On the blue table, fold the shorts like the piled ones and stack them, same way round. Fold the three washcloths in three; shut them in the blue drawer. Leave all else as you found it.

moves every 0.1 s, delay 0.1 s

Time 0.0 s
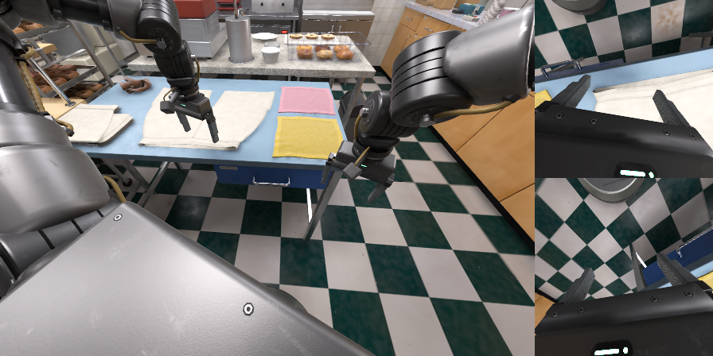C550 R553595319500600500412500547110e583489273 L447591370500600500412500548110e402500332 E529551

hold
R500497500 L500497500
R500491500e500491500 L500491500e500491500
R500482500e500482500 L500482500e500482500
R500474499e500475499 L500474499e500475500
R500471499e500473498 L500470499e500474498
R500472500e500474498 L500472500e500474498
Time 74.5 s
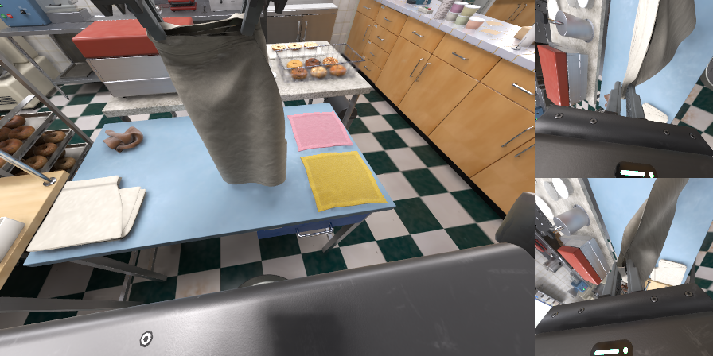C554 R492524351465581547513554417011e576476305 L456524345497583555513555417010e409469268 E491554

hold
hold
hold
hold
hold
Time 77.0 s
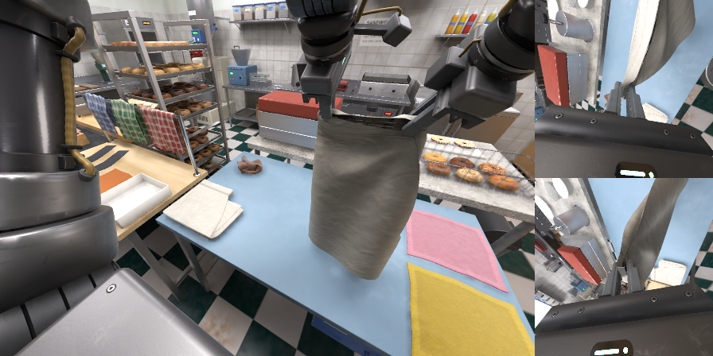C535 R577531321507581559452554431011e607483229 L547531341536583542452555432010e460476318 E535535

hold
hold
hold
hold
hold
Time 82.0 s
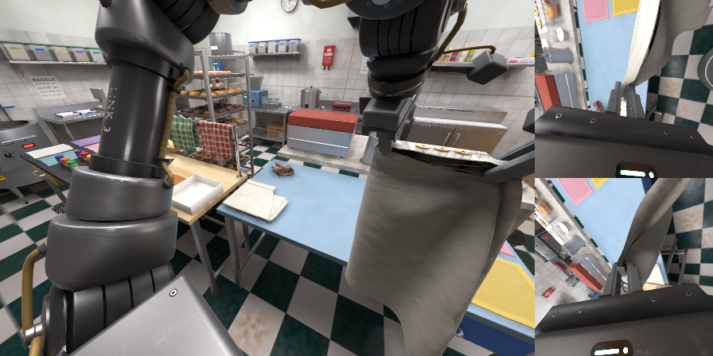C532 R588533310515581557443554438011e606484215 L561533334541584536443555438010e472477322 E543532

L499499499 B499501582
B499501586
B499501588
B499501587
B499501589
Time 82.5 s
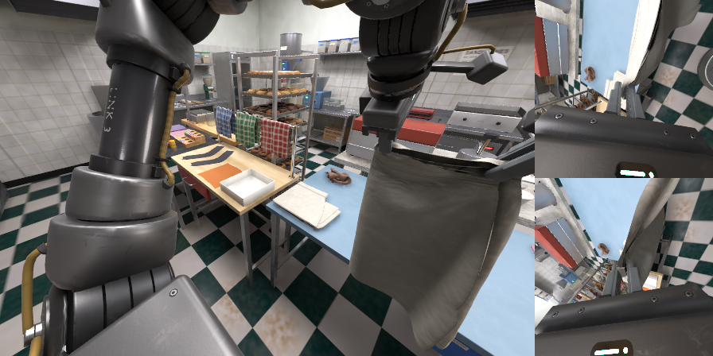C531 R588533310515581557443554438011e606484215 L561533334541584536443555438010e472477322 E543532

B499501589
L499499499 B499501590
R499498499 B499501590
B499501588
B499501586
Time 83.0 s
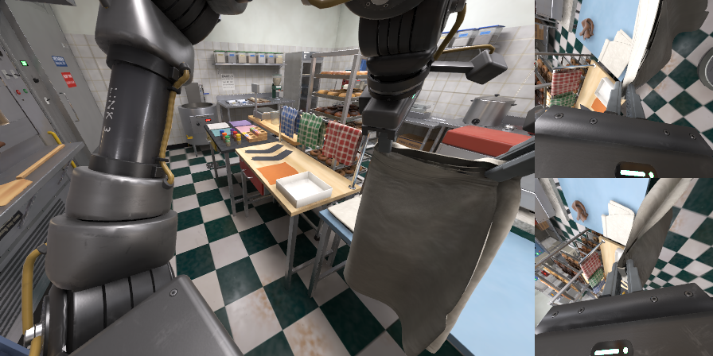C531 R588533310515581557443554438011e606484215 L561533334541584536443555438010e472477323 E543532

B499501584
B499502583
B499502580
B499502576
B499502574
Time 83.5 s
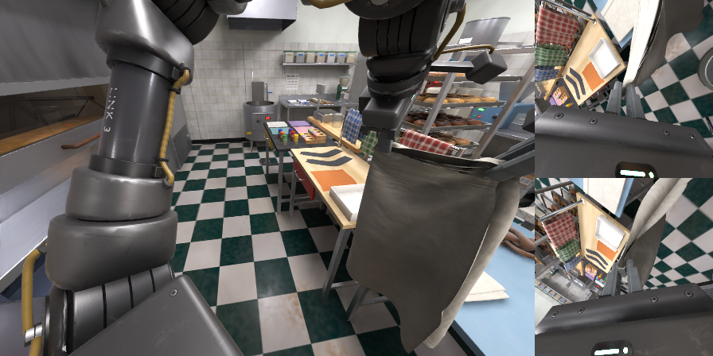C531 R588533310515580557443554438011e606484215 L561533334541584536443555438010e472477323 E543532

B499502570
B499502565
R500500499500500500495 L500499499 B499502560
R500500498500500500495 B499502556
R501499498500500500495 B499502551
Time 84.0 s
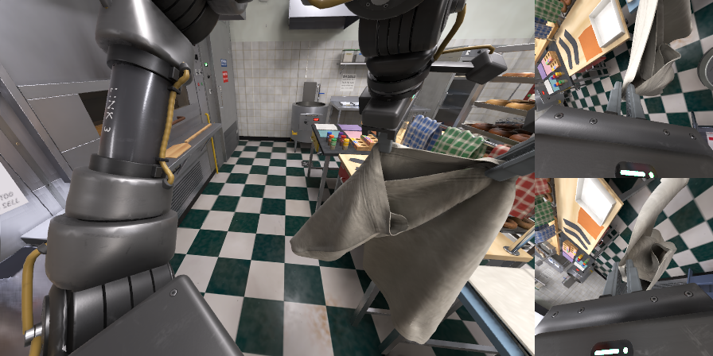C531 R588533310515581557443554438009e606484213 L561533334541584536443555438010e474477323 E543532

B499502545
L501500498 B499502539
B498502534
B498502528
B498502523
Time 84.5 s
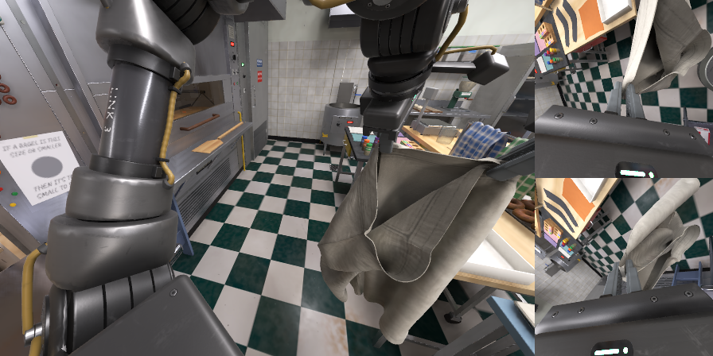C532 R588533310515581557443554438009e606484215 L561533334541584536443555438009e473477322 E543532

B498502517
R500500499 L501499500 B498502510
L501499499 B499502503
B503502495
B510502485
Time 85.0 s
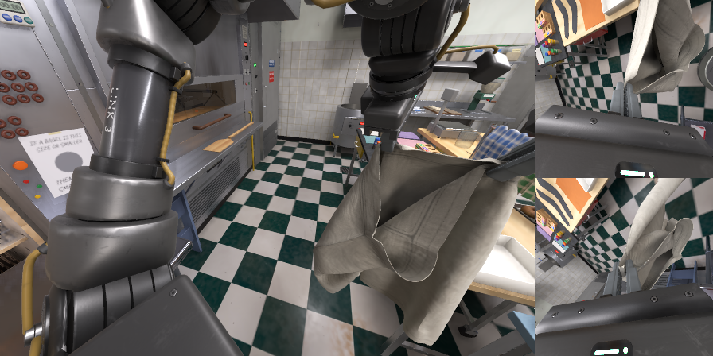C531 R589533309515581557443555438009e606484215 L562533334541584536443555438004e473477323 E543532

B519502472
R503501502 B527501456
B535500442
R505501500 L505501501 B542498430
R505501498 L505500498 B548497423
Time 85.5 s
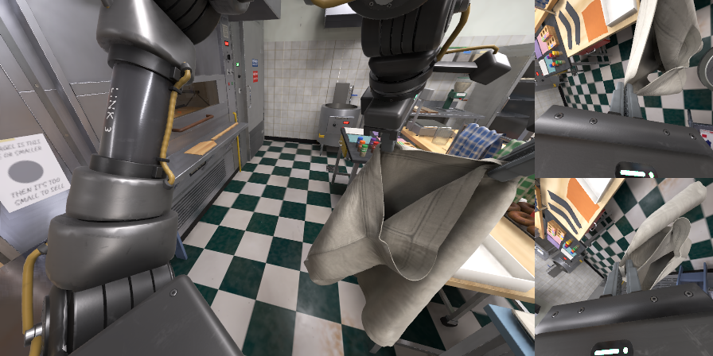C532 R589532309515581557443555438009e607484215 L562533334541583536444555438004e474477322 E543532

B553496419
B558495414
R501500500 L502500500 B562494410
B566493407
B569492407
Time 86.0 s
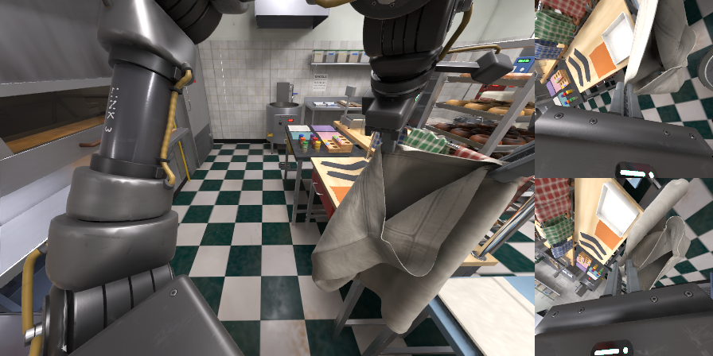C532 R589533309515581557443555438009e605484215 L562533334541584536444555438004e468477318 E543532

R504500498 B570492408
B570491411
B569492413
B567492418
B565492424
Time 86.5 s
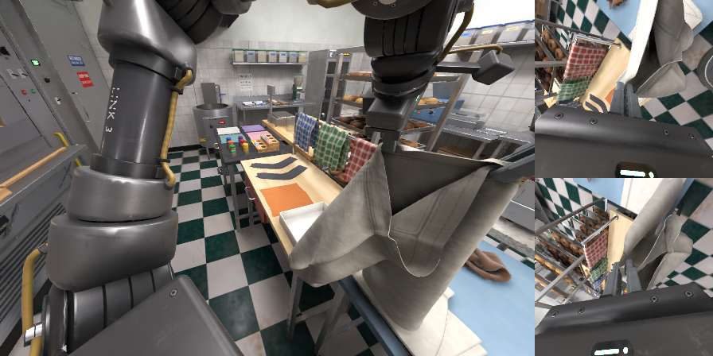C532 R589533309515581557443554438009e607484214 L562533334541584536443554438003e473477322 E543532

B561493429
R500499499 L499499499 B556494437
B551495444
B545495450
R497498498 B538496458
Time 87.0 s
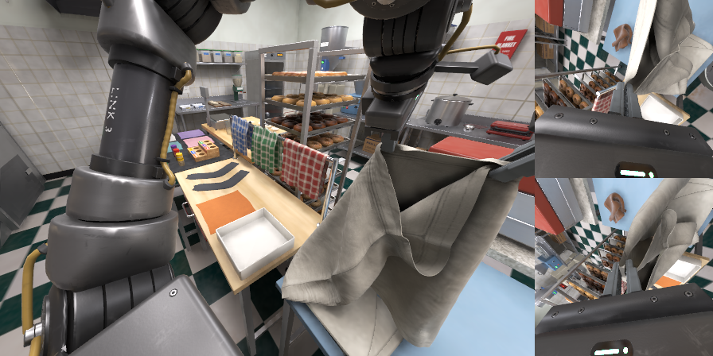C532 R589533309515581557443554438009e606484214 L562533334541584536443554438003e473477322 E543532

B530497468
B522497480
R496498499 L496498498 B514497489
L494498499 B507498497
hold
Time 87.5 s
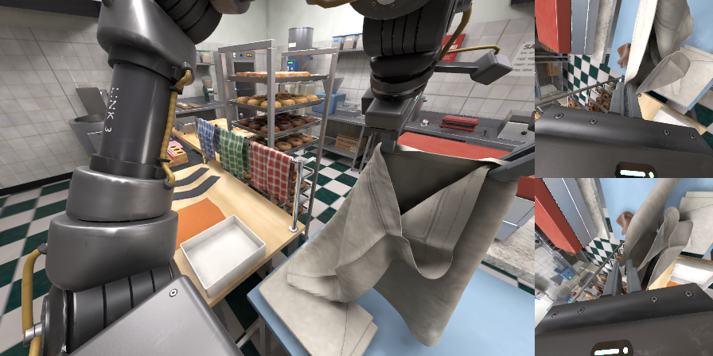C532 R589533309515581557443554438009e606484214 L562533334541584536443554438003e473477322 E543532

hold
hold
R501500499
hold
hold
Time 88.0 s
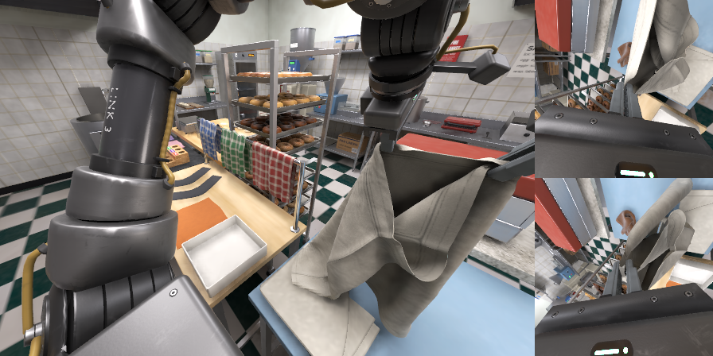C531 R589533310515581557443554438009e606484215 L562533334541584536443555438003e472477323 E543532

hold
hold
hold
hold
B500500500
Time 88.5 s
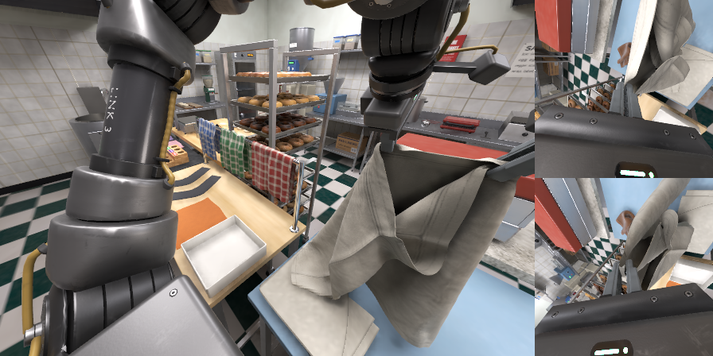C531 R589533310515581557443554438009e606484215 L562533334541584536443555438003e473477323 E543532

hold
E498500
E483504
E455512
E423521
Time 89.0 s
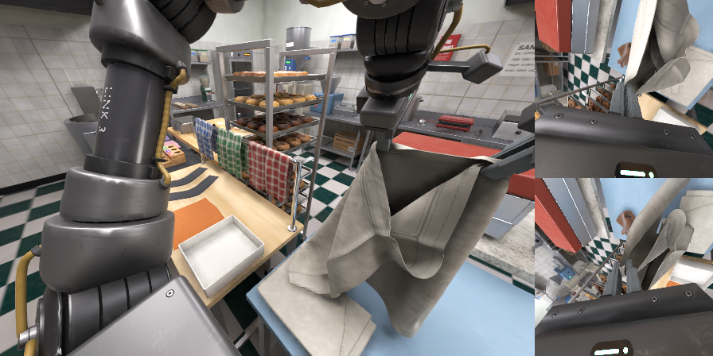C532 R584532315511581558447554435009e607484221 L555532337539584539447555435003e467477321 E540532

E401527
E397528
E415523
hold
hold
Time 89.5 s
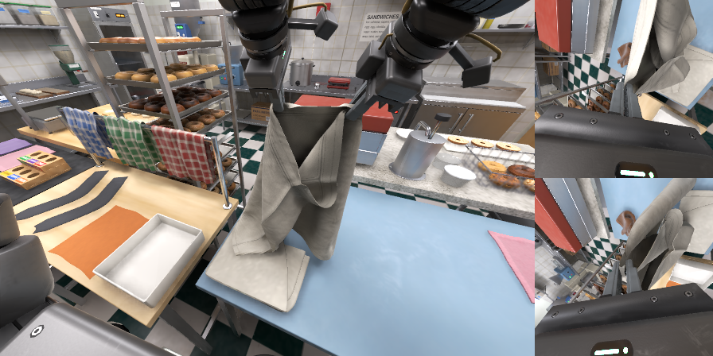C539 R537530343485581557481554418009e598481269 L501530351518584552481555418003e429474297 E513540

hold
hold
hold
hold
hold
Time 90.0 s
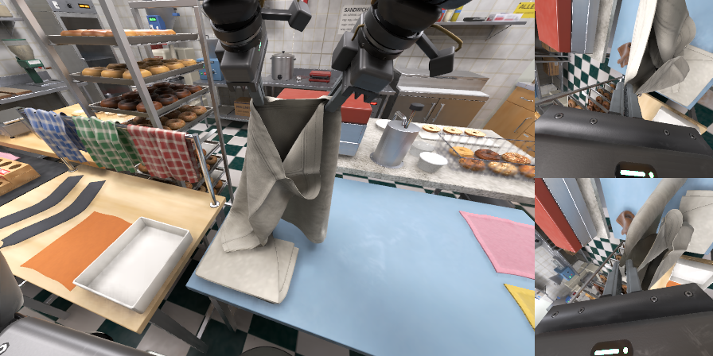C540 R533529344483581557484554418009e597481272 L497529351516584552484555418003e427474294 E512540

hold
hold
hold
hold
hold
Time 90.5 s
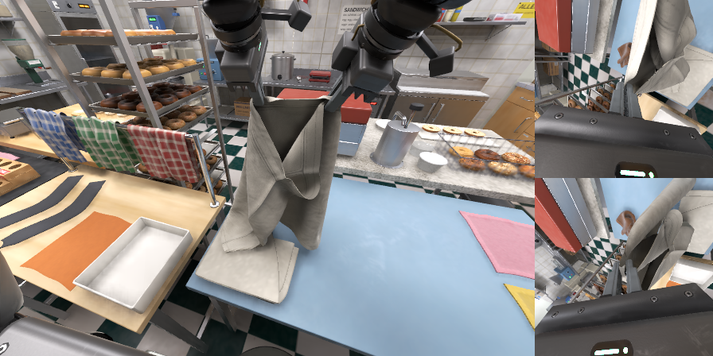C540 R533529344483581557484554418009e597481272 L497529351516584552484555418003e427474295 E512540

hold
hold
hold
hold
hold
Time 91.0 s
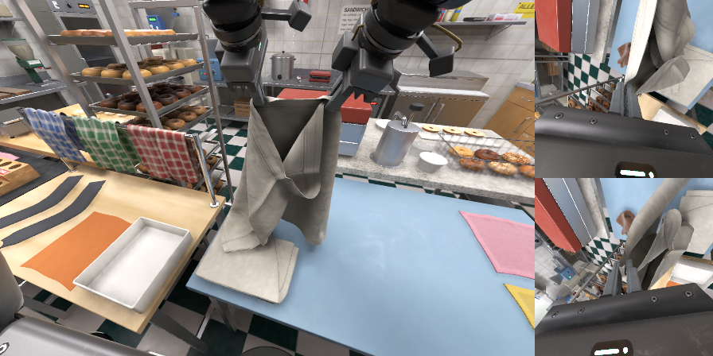C540 R533529344483581557484554418009e597481272 L497529351516584552484555418003e427474295 E512540

hold
hold
hold
hold
hold
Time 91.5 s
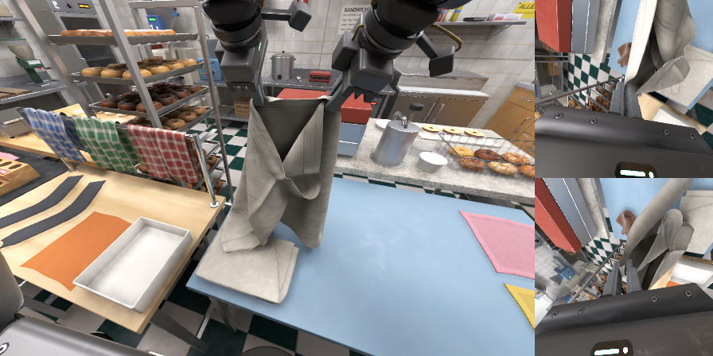C540 R533529344483581557484554418009e597481272 L497529351516584552484555418003e427474295 E512540

hold
hold
hold
hold
hold
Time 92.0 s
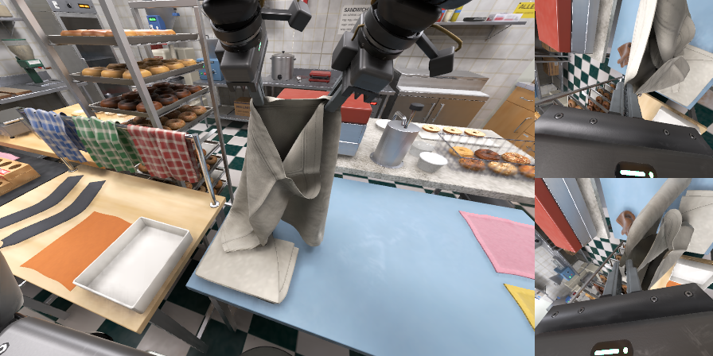C540 R533529344483581557484554418009e597481272 L497529351516584552484555418003e427474295 E512540

hold
hold
hold
hold
hold
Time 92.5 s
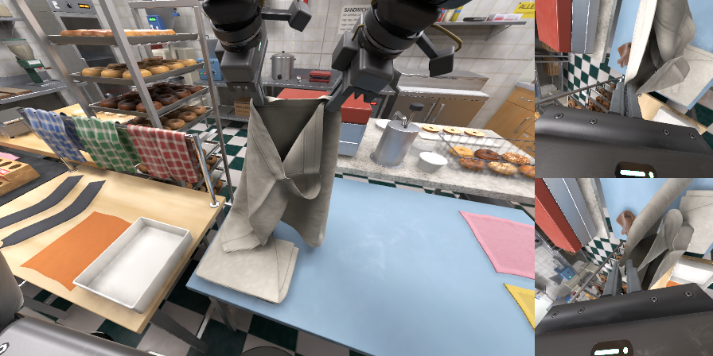C540 R533529344483581557484554418009e597481272 L497529351516584552484555418003e427474295 E512540

hold
hold
hold
hold
hold
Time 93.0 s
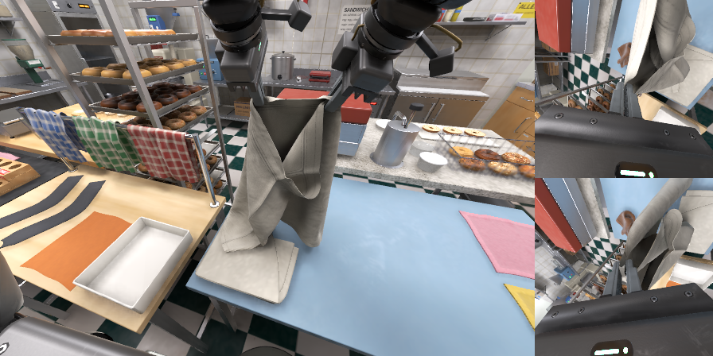C540 R533529344483581557484554418009e597481272 L497529351516584552484555418003e427474295 E512540

hold
hold
hold
hold
hold
hold
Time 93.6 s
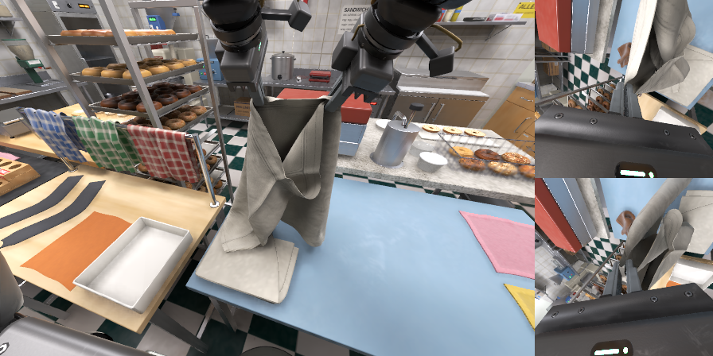C540 R533529344483581557484554418009e597481272 L497529351516584552484555418003e427474295 E512540

hold
hold
hold
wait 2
R500496500e500496500 L500496500e500496500
R500490499e500490500 L500490500e500490500
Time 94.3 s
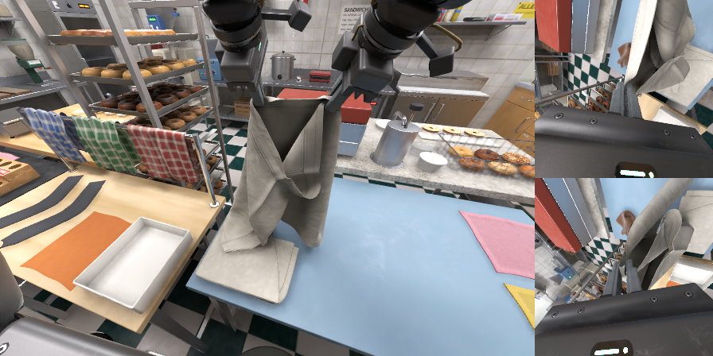C540 R533529344483581557484554418009e597480272 L497529351516584552484555418003e427473295 E512540

R500483499e500483500 L500483499e500483500
R500477499e500478500 L500477499e500478500
R500472499e499475499 L500472499e500475499
R500469499e498474498 L500469499e501474497
R500472500e498475498 L500472499e501476498
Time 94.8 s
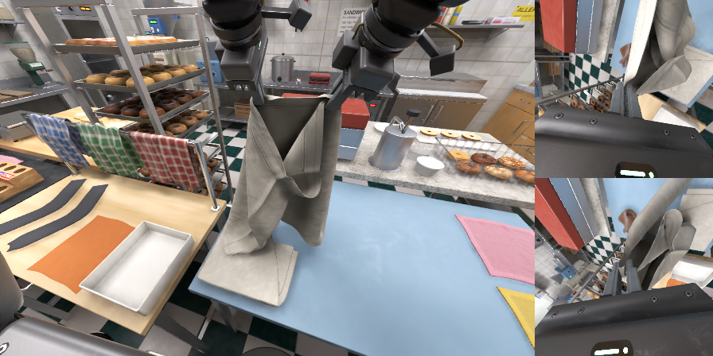C540 R533529344483581557484554418009e597479272 L497529351516584552484555418003e428472294 E512540

R500475500e499476499 L500475499e500477499
R500478500e500478501 L500478500e500477501
R500478500e501477501 L500477500e500477500
R500477500e500477500 L500477500e500477500
R500477499e500477500 L500477500e500477500
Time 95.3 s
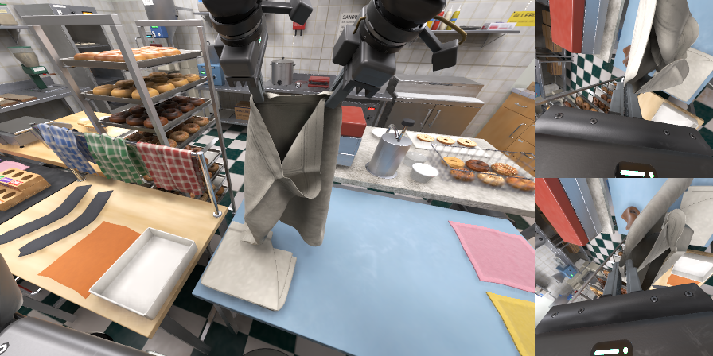C540 R533528344483581557484554418009e597480272 L497528351516584552484555418003e428473294 E512540

R500477499e500477500 L499477499e500477500
R500477499e500477500 L499477499e500477500
R500477499e500477500 L500477499e500477500
R500476499e500477500 L500476500e500476500
R500476500e500477500 L500476500e500476500
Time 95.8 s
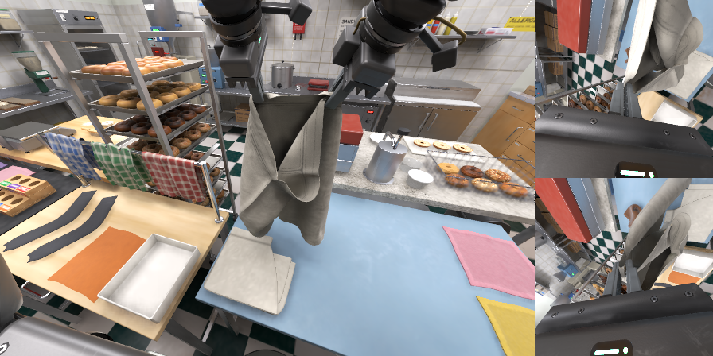C540 R533528344483581557484554418009e597480272 L497528351516584552484555418003e428473294 E512540

R500476500e500476500 L500476500e500476500
R500476499e500476500 L500476499e500476500
R500478499e501477500 L500477499e500477501
R500482499e502479502 L500482499e499478502
R500488500e501485502 L500489499e499485502
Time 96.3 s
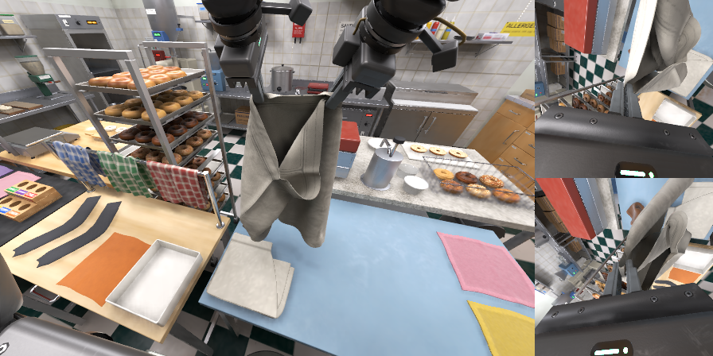C540 R533528344483581557484554418009e597479272 L497528351516584552484555418003e428472294 E512540

L500495500
hold
hold
hold
hold
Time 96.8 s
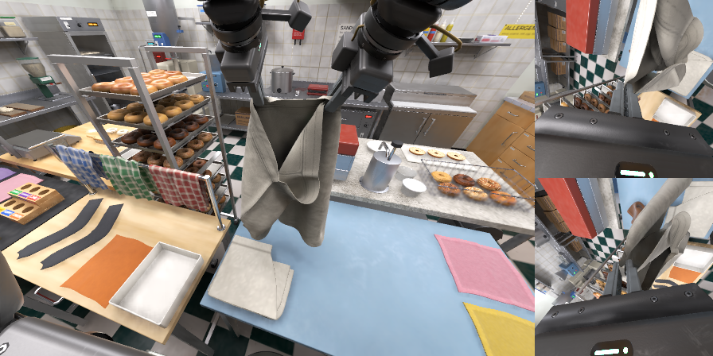C540 R533529344483581557484554418009e597481272 L497530351516584552484555418003e427474294 E512540

hold
hold
hold
hold
hold
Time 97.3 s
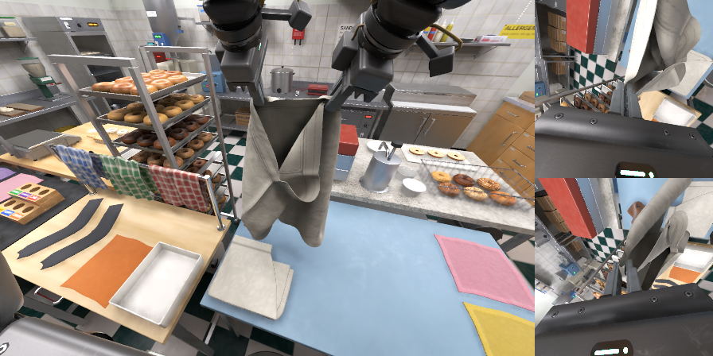C540 R533529344483581557484554418009e597481272 L497529351516584552484555418003e427474295 E512540

R502499497500497498500 L498499498499501499513
R504498495501495496500 L496498497498502498530
R505497494501493495500 L494498497497502497500
R505497495501493495500 L494498498496502497540
R506497495500493496500 L494498498496502497500
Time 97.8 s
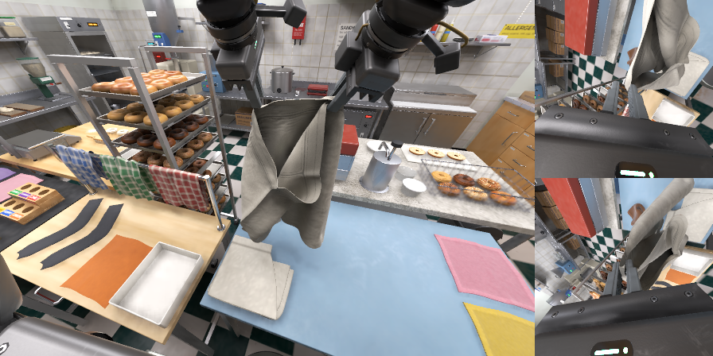C540 R534529342483581556492556417009e599480271 L496529350519585550484553417032e423475295 E512540

R506497495501493495500 L496499498497502497513
R507498495501491494500 L497500498497502497500
R507497494502489493500 L497500497496502497500
R507497494502487493500 L496500497496502496500
R506498495502487492500 L495501497496502496505
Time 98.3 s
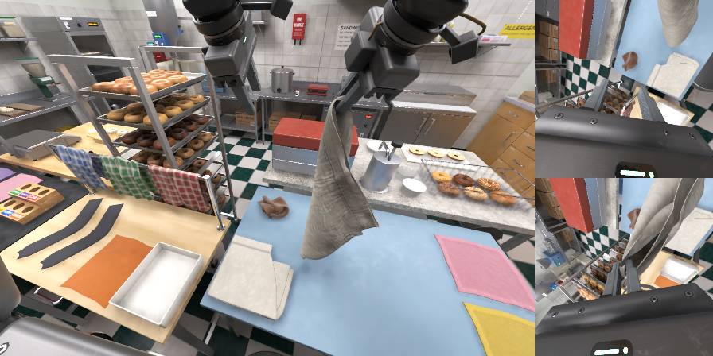C540 R538528340482582555510557419009e602480268 L494529349525586544483548414052e417477297 E512540

R506499495501487492500 L495502497497503496500
R506498495501487492500 L495502498497503496500
R507498494502487492500 L496502498496502496500
R507498494502487492500 L497503497496502496504
R508499494502487492500 L498503497496502496500
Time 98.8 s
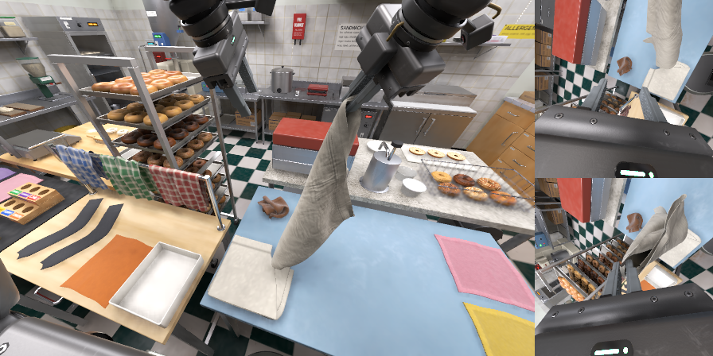C540 R541528338482583553536556425009e605480265 L492530348533587537483544412061e411481299 E512540

R508499494502487492500e505497492 L497503497496502496500
R508499495502487492500e504497491 L496503498496502497500
R507498495502487492500 L496504497496502497505
R506498495502487492500 L497504497497502496500
R507499494502487492500 L498503497497502496500
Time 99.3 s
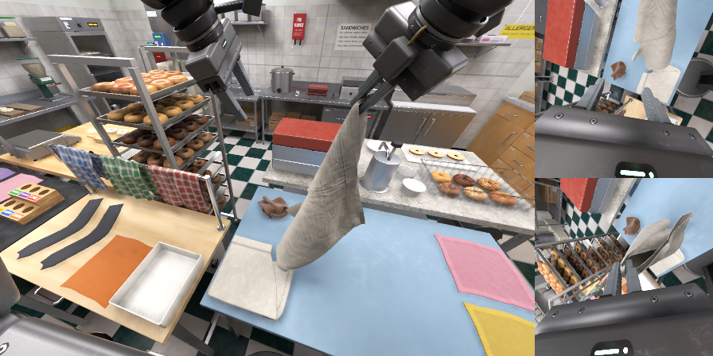C540 R544527336481583552558552437009e607479262 L490532347539587531483540410066e406485301 E512540

R507499495501487492500 L498503498496502496500
R507499495501487492500 L498503498496502496504
R506499496502487492500 L499503498496502496500
R505499495502487492500 L499503498496502496500
R505499495502487492500 L499503497497502496500
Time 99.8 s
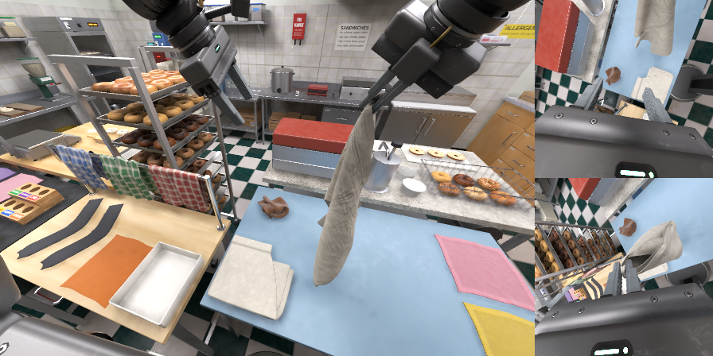C540 R548528333481585550577544454008e609479260 L490533346546585524482535408070e401489303 E512540

R505499495502487493500 L500503497497502495500
R505499496502487493500 L502503497497502495500
R506499496502487493500 L503503497497502495503
R506499496502487493500 L505503496497502495500
R506499496502486493500 L506504496496501495504
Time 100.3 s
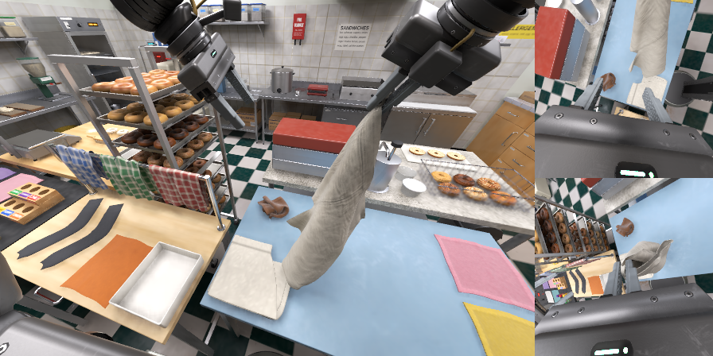C540 R550527332481585549590535474008e611479258 L490535345554583518482532407070e397494305 E512540

R505499496502486493500e503498493 L507503496496501495500
R505499496502487493500 L508503495497502494500
R504499495502487493500 L508504494497502494500
R504499496502487493500 L508504494497502495500
R504499496502487493500 L509503495497502495503
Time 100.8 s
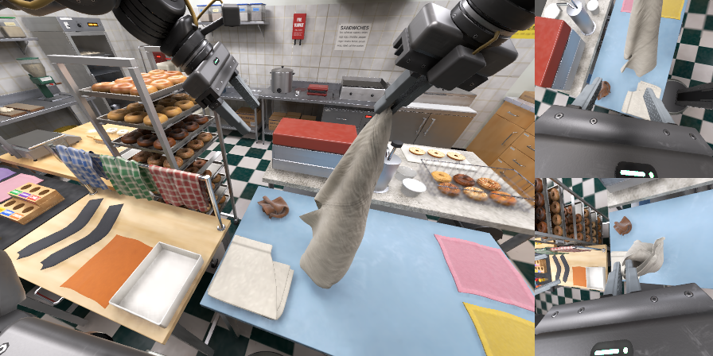C540 R553528330480586547597524496008e613479255 L494537343561578512482528406074e394499308 E512540

R505499497502487493500 L511503495497502495500
R505499496502487493500 L511503495497501494500
R504499497502487493500 L511503495497501494500
R504499496502487493500 L511503495497502495500
R503499496502486493500 L510503495497502495500
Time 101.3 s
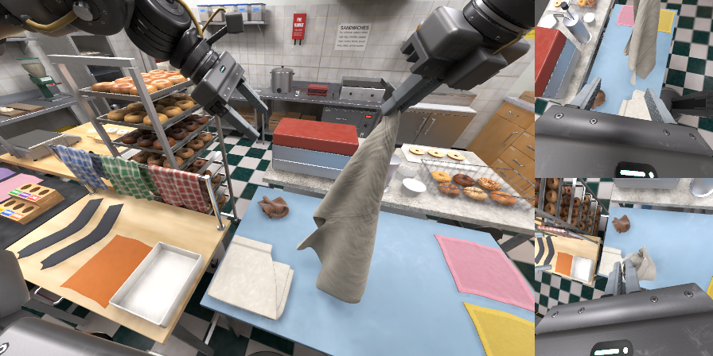C540 R555528328481587546598512518004e614478253 L499538341568573507482525405077e393503312 E512540

R503499497502486493500 L511503495497502495503
R503499497502487493500 L511502496496501494500
R503499497502487493490 L510502496496502495500e499507505
R503499497502486493500 L509502496497502495500
R503499497502486494500e500498494 L509502496498501495500
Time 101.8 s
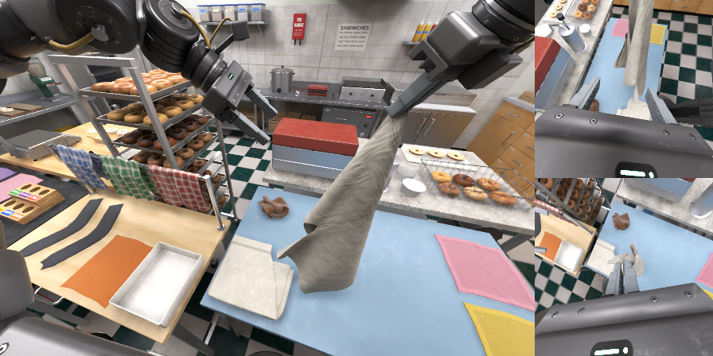C540 R556528327481588544591500540004e614478252 L504540339574567500481521404080e394507315 E512540

R503499497502486494500 L509502496498501495500
R502499497502486494500 L509501496498501495500
R502499498502487494500 L509501497498501495500
R501499499501491496500
hold
